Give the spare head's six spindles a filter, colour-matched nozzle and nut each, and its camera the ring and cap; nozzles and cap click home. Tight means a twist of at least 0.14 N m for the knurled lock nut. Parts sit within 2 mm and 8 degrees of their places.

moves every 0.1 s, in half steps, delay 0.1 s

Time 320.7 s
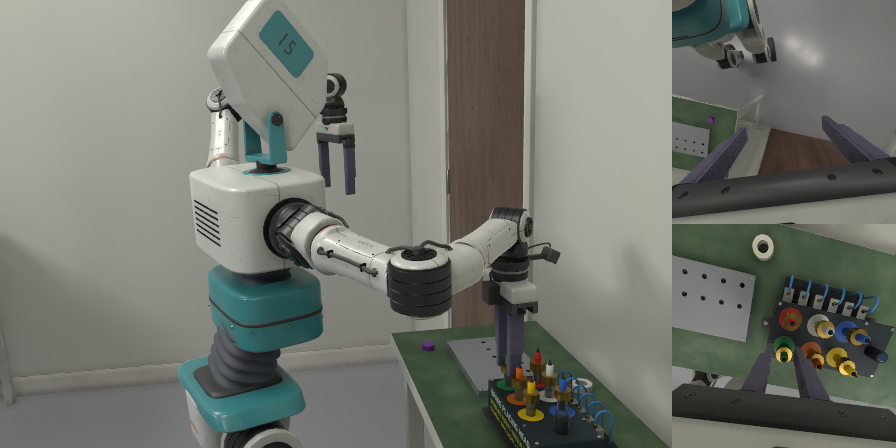C514 R570640530500600500526500403035e524577471 L498582683500600500455500589128e426525704

R500500500502390500500
R500500500502390500500
R500500500500390500500
R500500500500390500500
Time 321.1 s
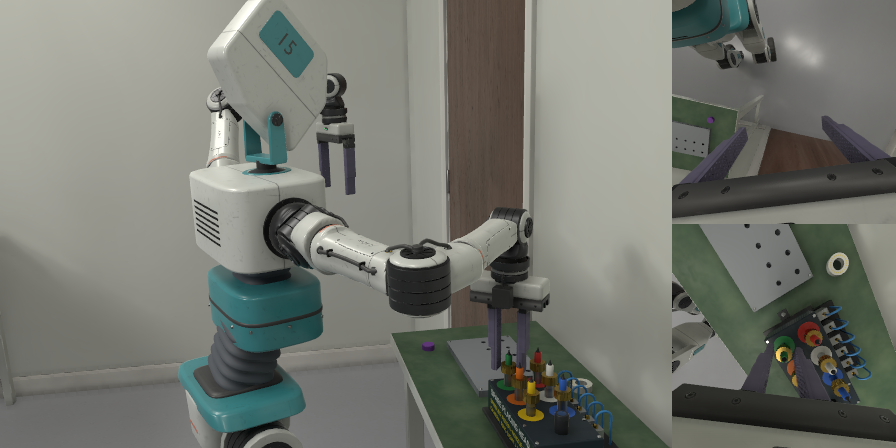C514 R570641530500600500589500454035e524576470 L498582683500600500455500589128e426525704

R500500500500388500500
R500500500500390500500
R500500500500390500500
R500500500500390500500
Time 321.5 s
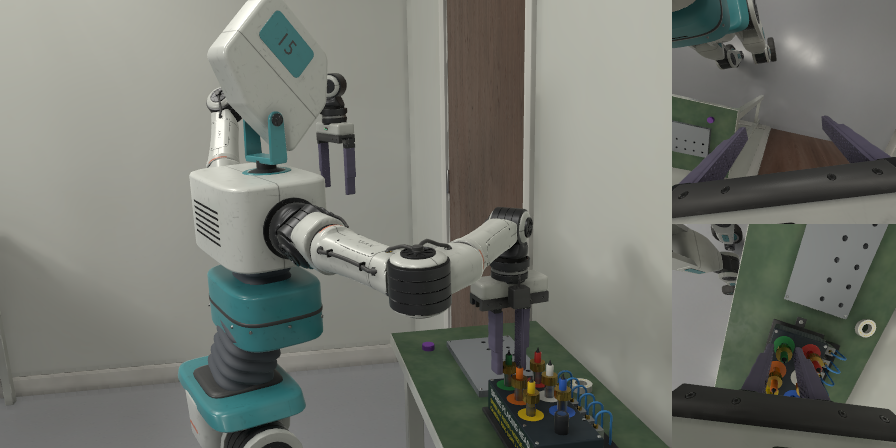C514 R570640530500600500594500534035e524576471 L498582683500600500455500589128e426525704

R500500500500390500500
R500500500500390500500
R500500500500390500500
R500500500500390500500
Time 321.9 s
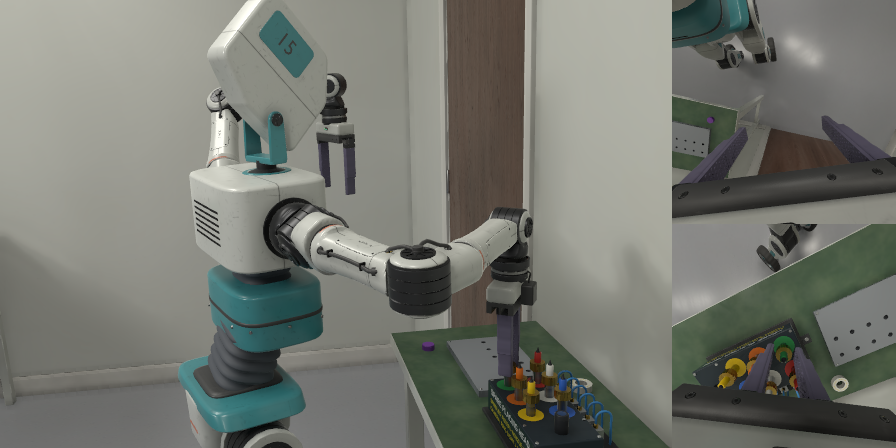C514 R570640530500600500538500592035e524576471 L498582683500600500455500589128e426525704

R500500500500390500500
R500500500500390500500
R500500500500396500500
R500500500500434500500
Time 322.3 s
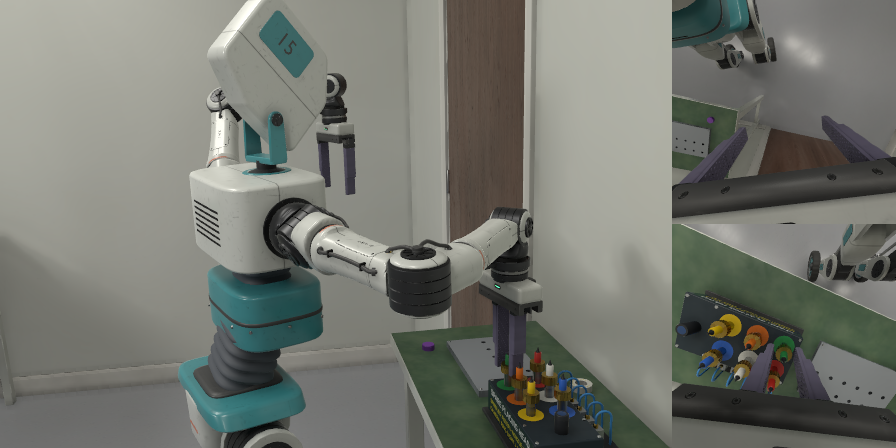C514 R570640530500600500458500591035e524577471 L498582683500600500455500589128e426525704

hold
hold
R500500500500500500482
hold
hold
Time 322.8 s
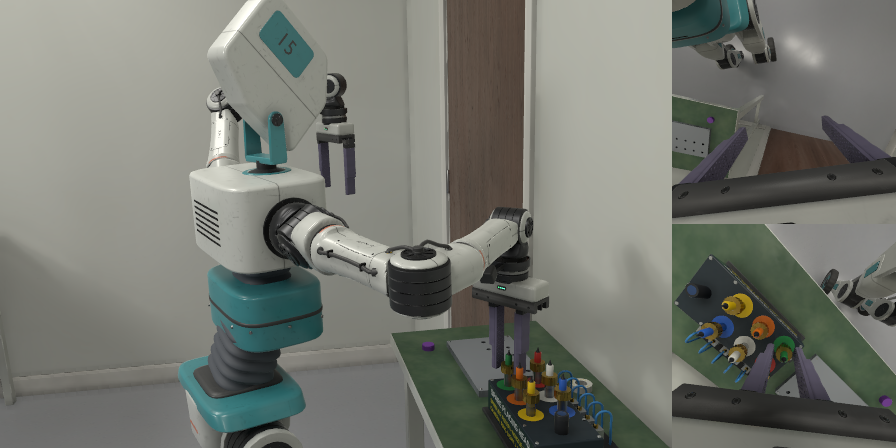C514 R570640530500600500433500575035e524577471 L498582683500600500455500589128e426525704

hold
hold
hold
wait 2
R500500500500546500500
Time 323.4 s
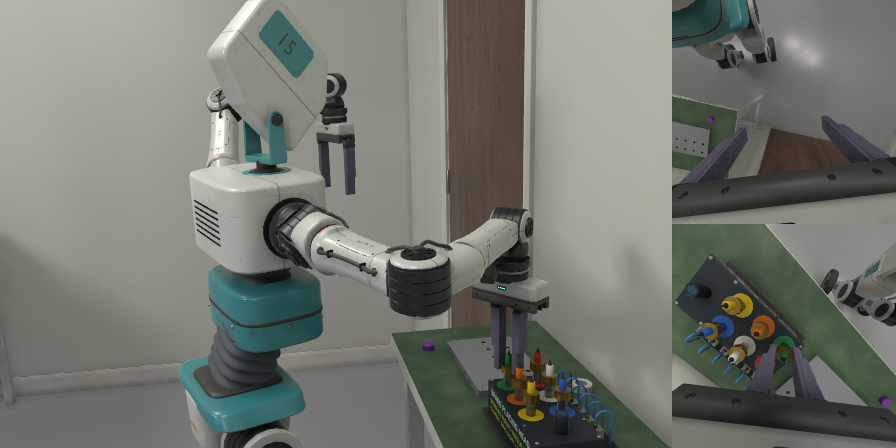C514 R570640530500600500433500575026e524577471 L498582683500600500455500589128e426525704

R500500500500592500500
R500500500498610500500
R500500500498610500500
R500500500500610500500
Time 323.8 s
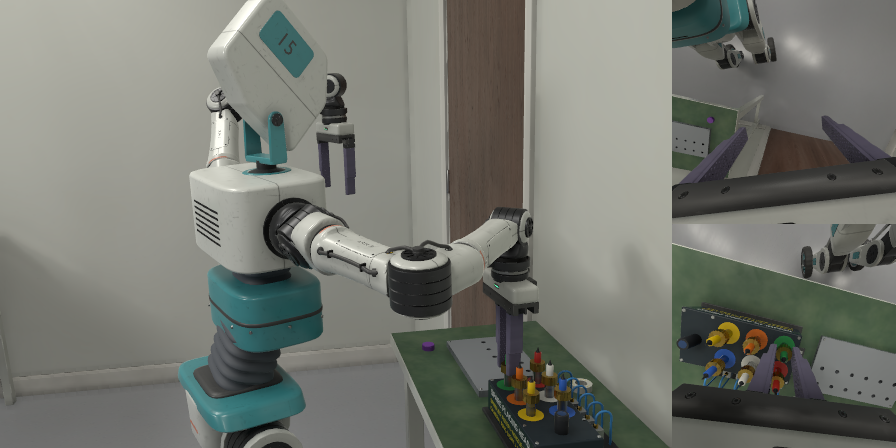C514 R571640530500600500492500600026e524577471 L498582683500600500455500589128e426525704

R500500500500610500500
R500500500500612500500
R500500500500612500500
R500500500500610500500
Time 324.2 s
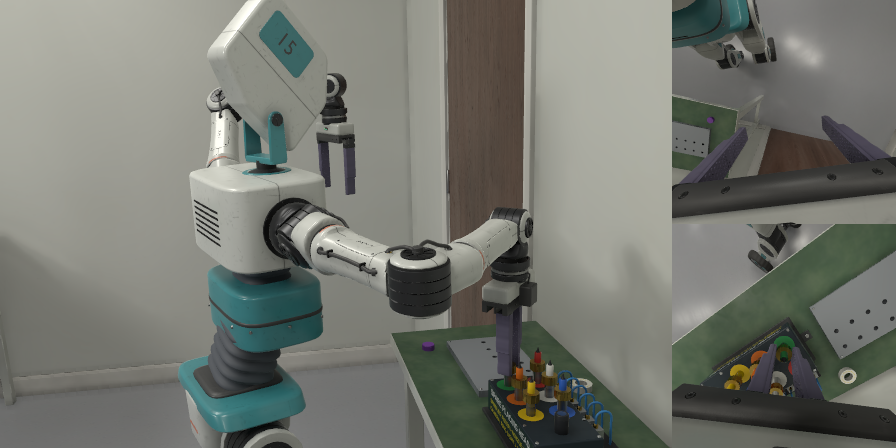C514 R570641529500600500568500573026e524577471 L498582683500600500455500589128e426525704

R500500500500610500500
R500500500500610500500
R500500500500606500500
R500500500500580500500
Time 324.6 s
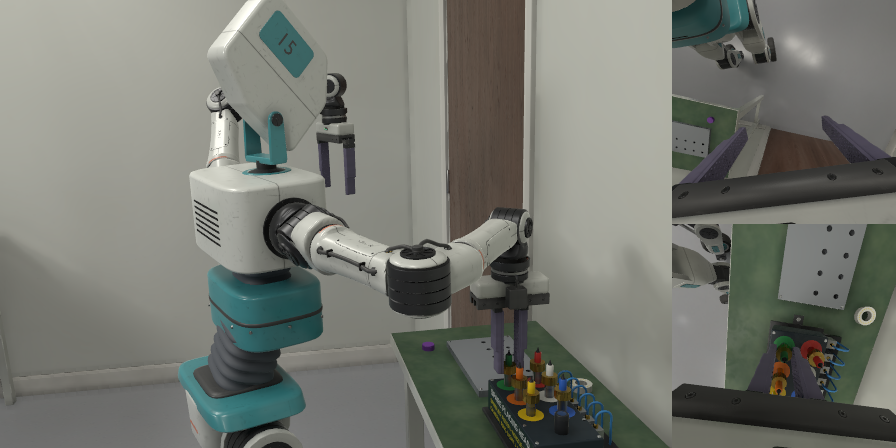C514 R570641529500600500600500500026e524576470 L498582683500600500455500589128e426525704

R500500500500552500500
R500500500500540502500
R500500500500536502500
R500500500500536500500
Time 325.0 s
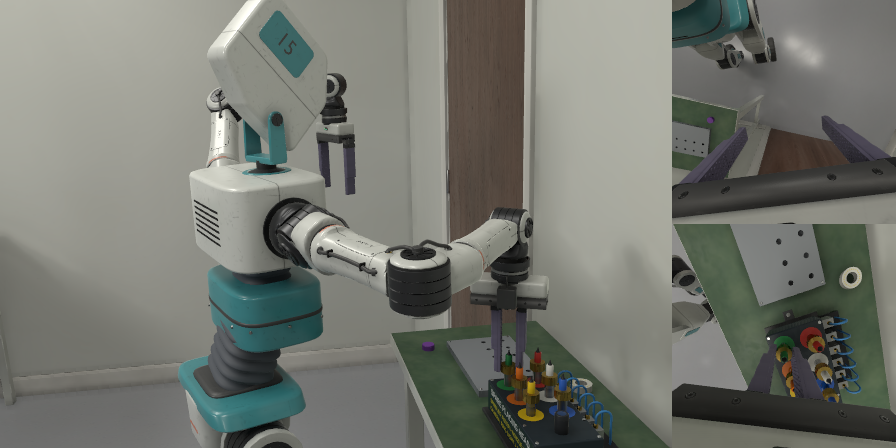C514 R570641529500600500592500460026e524577471 L498582683500600500455500589128e426525704

R500500500500542500500
R500500500500568500500
R500500500500594500500
R500500500500606500500
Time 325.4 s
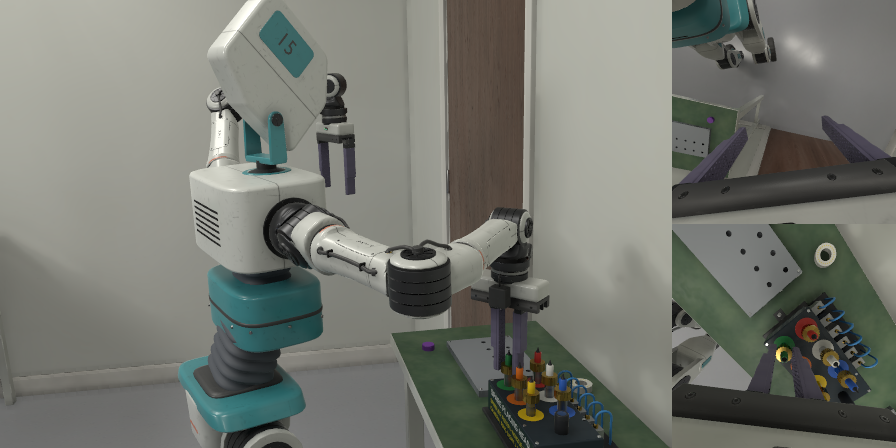C514 R570641529500600500567500425026e524577471 L498582683500600500455500589128e426525704

R500500500500610500500
R500500500500610500500
R500500500500612500500
R500500500500612500500
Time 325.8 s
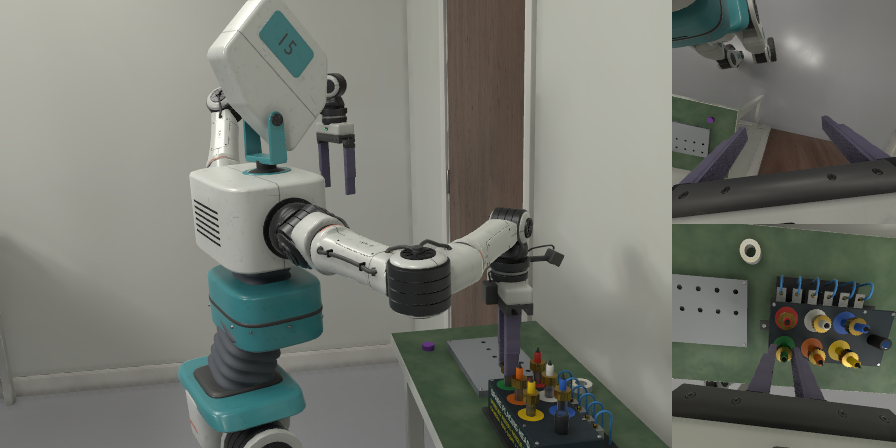C514 R570641530500600500492500400026e524577471 L498582683500600500455500589128e426525704

R500500500500490500500
hold
hold
hold
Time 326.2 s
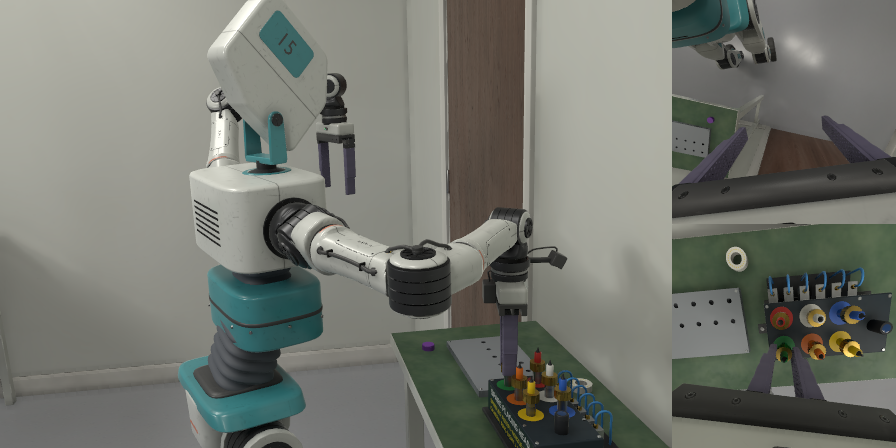C514 R570641530500600500486500401025e524577471 L498582683500600500455500589128e426525704

hold
R500500500500546500500
R500500500500592500500
R500500500500610500500
R500500500500604500500
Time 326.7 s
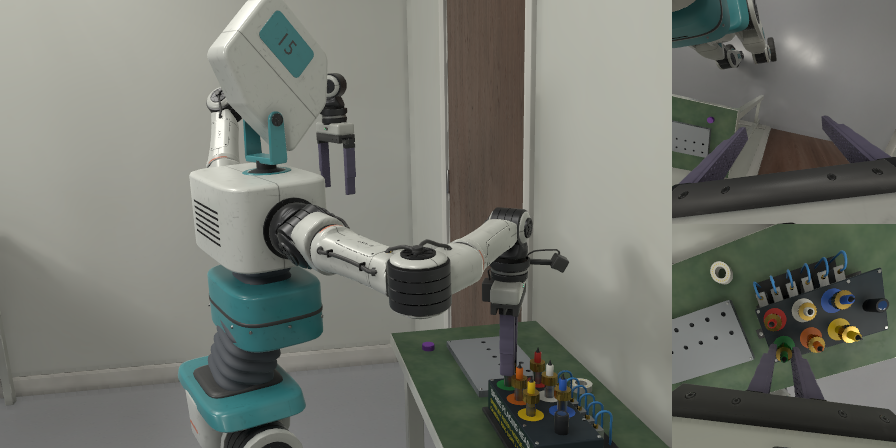C514 R570641530500600500455500411026e524577471 L498582683500600500455500589128e426525704

R500500500500568500500
R500500500500526500500
hold
hold
